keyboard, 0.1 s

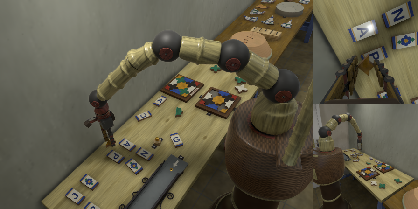R -322 1013 883, -1 100 0, 54 0 -84, 39. Base. Camera 1963, -6 67 74, 100 8 0

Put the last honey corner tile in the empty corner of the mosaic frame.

> d22 w16 e1 x6
